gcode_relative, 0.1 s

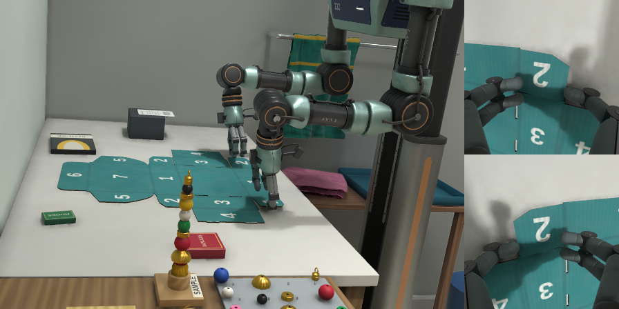R 328 -163 820, -13 27 -96, 7 96 26, 51, tips 0 -37 132, 12 31 131, -12 31 131. L 337 164 820, -14 -26 -96, -1 97 -26, 50, tips 0 37 132, 12 -30 130, -12 -30 130. Base. Camera 758 1385 1270, -25 -93 -27, -97 23 11

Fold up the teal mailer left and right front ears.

T1 G91 G1 X-0.1 Y2.3 Z7.8 A1.1 B0.1 C-0.2 S35.7
T1 M100 (thumb) 0.0 1.6 -1.0
T2 G91 G1 X-0.1 Y-2.3 Z7.4 A-1.0 B-0.1 C0.3 S35.4
